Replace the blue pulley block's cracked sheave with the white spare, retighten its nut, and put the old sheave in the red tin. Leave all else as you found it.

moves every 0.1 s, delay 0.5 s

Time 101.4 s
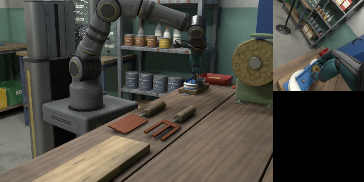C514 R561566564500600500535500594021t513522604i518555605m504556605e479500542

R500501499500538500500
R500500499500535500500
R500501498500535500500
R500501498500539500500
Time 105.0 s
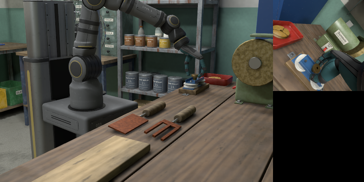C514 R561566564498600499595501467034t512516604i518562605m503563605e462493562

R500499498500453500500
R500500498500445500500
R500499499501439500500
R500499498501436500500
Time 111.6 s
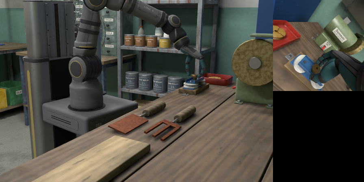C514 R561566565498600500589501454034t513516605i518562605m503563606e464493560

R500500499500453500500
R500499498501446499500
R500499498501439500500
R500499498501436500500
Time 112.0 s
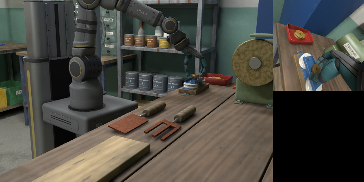C514 R561565564500600500600500507034t512516605i518562605m503563606e462493561

R500500498501434500500
R500500497501434500500e549532462
R500500497501434500500
R500500496500435500500
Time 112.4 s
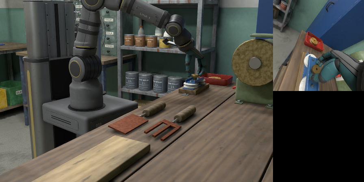C514 R561565564499600499585501553034t512516605i518562605m503563606e467494556

R500501497500439500500
R500501498499457501500
R500501499499478501500
hold
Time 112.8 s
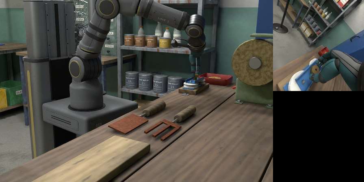C514 R562565564500600500523500597034t512516605i518562605m503563606e482501543

hold
hold
hold
hold
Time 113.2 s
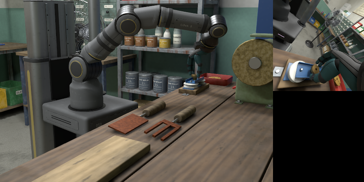C514 R562565563500600501453499588034t512516605i518562605m503563606e498514539

Rt500506500i500495500m500494500
R499500499i500490500m500489500
Rt500506500i500490500m500494500
R499500499500503500500t500505500i500495500m500499499
R500500499500522499500t500504499i500499499m500497499
R500500499500543499500t501510497i500495498m500495498
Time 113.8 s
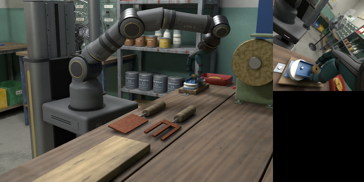C514 R562565563500600500448500585034t512516605i518562605m503562606e500516540

R499500500500558499500t502515495i499490497m500493498
R499500500501564500500t502516495i499489497m501493498
R499500500501566500500m501493498
R499500500501566500500
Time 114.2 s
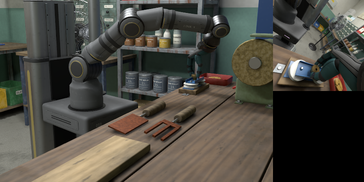C514 R562565563500600500448500586023t512521605i518556606m503557606e500515540

R499500500500566500500
R499500500500565500500
R499500499500560499500
R500499499500555499500
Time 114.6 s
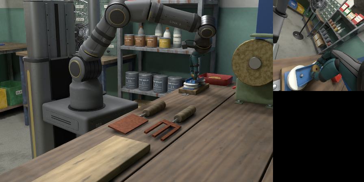C514 R562565564500600499505501600021t513522604i518555605m503555605e486505540

R500499499500547499500
R500499500500541499500
R500500500500537500500
R499500500500536500500
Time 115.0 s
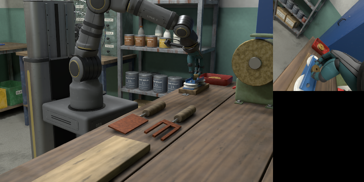C514 R562566564499600500575501567020t512522604i518555605m504556606e470495552

R499500500500539500500
R499500500499544500500
R500500500499552500500
R501499499499559500500
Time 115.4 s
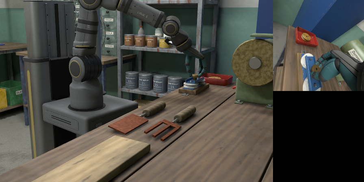C514 R562566564500600500599500512020t513523604i518556605m504556606e462493560

R501499499499564499500
R501499498499565499500
R501499498499566500500
R500500498499566500500
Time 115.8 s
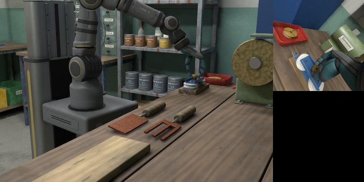C514 R562566564499600501594501466020t512524604i518556605m504557606e463493561

R500500498499566501500
R499500499499563501500
R499500499499544501500
R499500499499523501500
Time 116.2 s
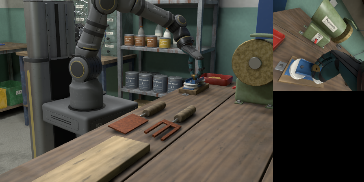C514 R562566564500600501548501412020t513523604i518556605m504556606e477497556

hold
Rt503513497i499491497
Rt503510498i499492498m500494498
Rt502508498i499494498m500496498
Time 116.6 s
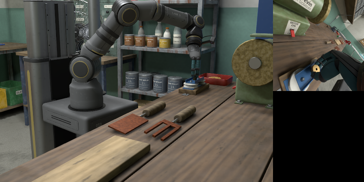C514 R562566564501600501472501404021t512523604i518555605m504556606e496507558

R500499500t500503500i500498500m500499500
R500498500500496500500t499500500i500501500m500501500
R500498500500478500500t499499500i500501500m500502500
R500498500500457500500t499499500i500501500m500502500
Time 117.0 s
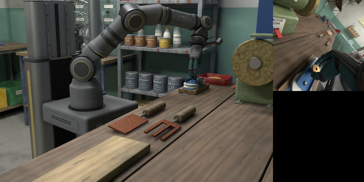C514 R562566563500600500454500411021t513522604i518555605m504556606e500511559

R499498500500442500500t500498500i500502500m500502500e457469491
R498498501500436500500t500495500i500505500m500506500
R498499501500435500500m500505500
R498499501500435500500t500497500m500503500
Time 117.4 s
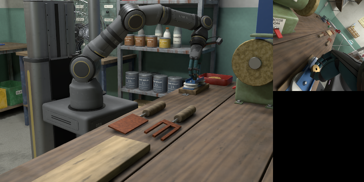C514 R562566564500600500455500411023t513521605i518557606m503557606e500511559

R498500500500435500500m500500499
R498500499500436500500
R498499499500442500500
R500498498501448499500
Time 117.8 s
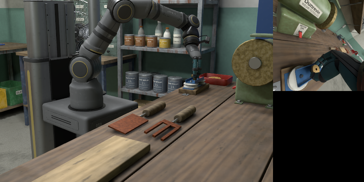C514 R562565564500600500512500401029t513519605i518560606m503560606e487502556

R501497498501456499500
R502497497501461498500
R501498498501464499500
R501499498501463499500
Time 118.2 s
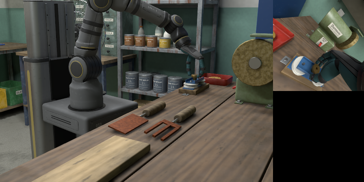C514 R562566564498600500579501439034t513516605i518563606m503563605e468494559

R500499499500459500500
R500499499500453500500
R500499499501446500500
R500499498501439500500
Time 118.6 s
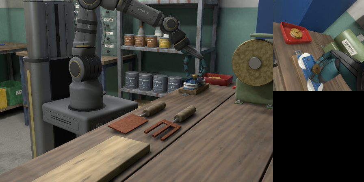C514 R561565564499600499600501491034t513516605i518563606m503563605e461493562

R500499498501435499500
R500500497501434499500
R500500497501434500500
R500501497500435501500
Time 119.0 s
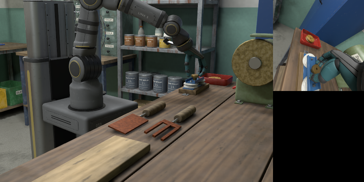C514 R561565564499600499592501538034t513516605i518563606m503563605e465493558

R500501497500435501500
R500501497500439501500
R500500498500457501500
hold
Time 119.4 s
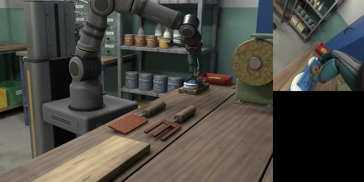C514 R561565564501600499542500591034t513516605i518563606m503563605e478499546

R499500499499493500500
hold
hold
R500500500t500503500i500496500m500498500
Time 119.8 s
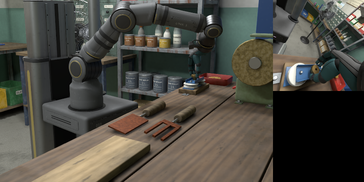C514 R562565563500600501458499591034t513516605i518563606m503563605e498514539

R500501500t500509500i500491500m500492500
Rt500504500i500498500m500496501
R500500500500503500500t500506499i500496499m500498500
R499500500500521500500t501511497i500493498m500498499
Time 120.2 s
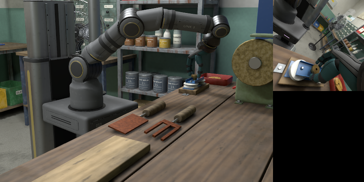C514 R562565563500600500448500586034t513516605i518563606m503563605e500516540

R499499500500542500500t501516495i499489497m500496498
R498499500500558500500
R499499501500564500500t502515496i499489497m501496499
R499499501500566500500
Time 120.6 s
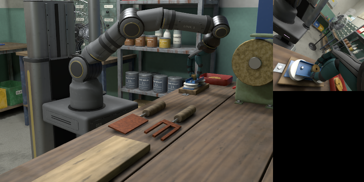C514 R562566563500600500448500586025t513521605i518558606m503558606e500516540

R500499501500565499500
R500499500500565499500t502516495i499491497
R500499500500564499500
R500499500500560499500
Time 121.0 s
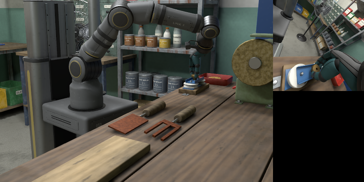C514 R562566564500600499505501600021t512523604i518556605m503557605e487505540

R500499500500555499500
R500499500500547499500
R501499500500541499500
R501499500500536499500t504514496i500489497m500495498
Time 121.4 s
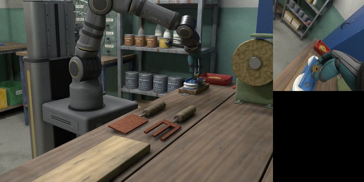C514 R562566564499600499568501574021t512523604i518556605m504556605e474497548

R500499500500536500500
R500500500500539500500
R501500500500544500500
R501499500499552500500
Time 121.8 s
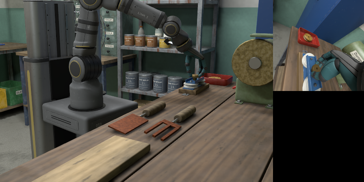C514 R562566564499600500598501518021t512524604i518557605m504557605e463493559

R502499499499559499500
R502499499499564499500
R502499499499565499500
R501499498499566500500
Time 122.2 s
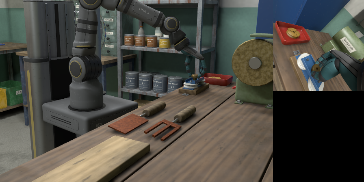C514 R562566564499600501596501473021t513524604i519557605m503558605e462493562

R501499498499566500500
R500499498499566501500
R500500498499562501500
R499500498499544501500
